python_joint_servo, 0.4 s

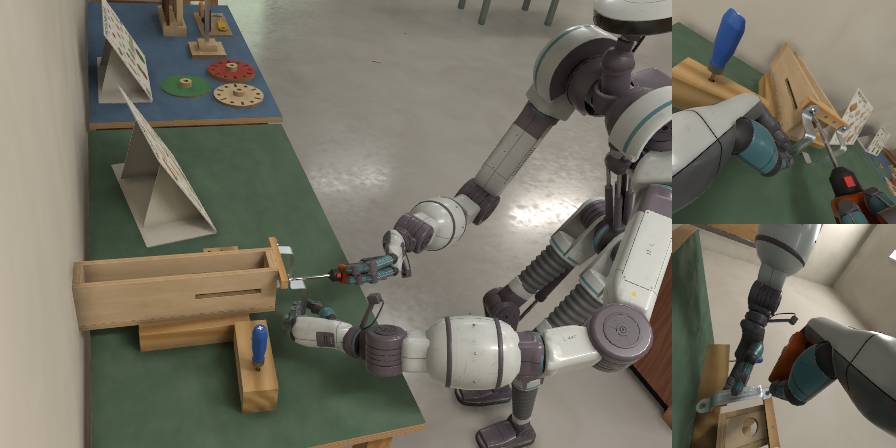R joints 39 3 -38 98 9 -8 -55, 760 204 966, 98 15 -14, -6 85 52, 35, tips 27 31 154, 31 87 155, 6 85 154. L joints 67 46 -55 71 128 -31 9, 863 225 890, 2 -94 -35, -99 -8 13, 2, tips 20 -41 153, 29 -62 154, 5 -65 153. Torso joints 488. Base. Camera 1146 1197 1888, -26 -76 -60, -97 23 13
right.servo_j([0.682, 0.053, -0.668, 1.705, 0.158, -0.134, -0.961])
right.gripper.move(0.035)
right.move_thumb(0.027, 0.031, 0.154)
right.move_index(0.031, 0.087, 0.155)
right.move_middle(0.006, 0.085, 0.154)
left.servo_j([1.164, 0.803, -0.964, 1.240, 2.242, -0.549, 0.156])
left.gripper.move(0.002)
left.move_thumb(0.020, -0.041, 0.153)
left.move_index(0.029, -0.062, 0.154)
left.move_middle(0.005, -0.065, 0.153)
torso.move(0.488)
base.move(0.000, 0.000, 0.000)

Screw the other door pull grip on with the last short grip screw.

right.servo_j([0.684, 0.054, -0.668, 1.710, 0.160, -0.138, -0.959])
right.gripper.move(0.020)
right.move_thumb(0.025, 0.061, 0.145)
right.move_index(0.030, 0.067, 0.150)
right.move_middle(0.006, 0.077, 0.151)
left.servo_j([1.165, 0.804, -0.965, 1.242, 2.241, -0.548, 0.161])
left.gripper.move(0.000)
left.move_thumb(0.025, -0.064, 0.146)
left.move_index(0.029, -0.048, 0.147)
left.move_middle(0.006, -0.058, 0.150)
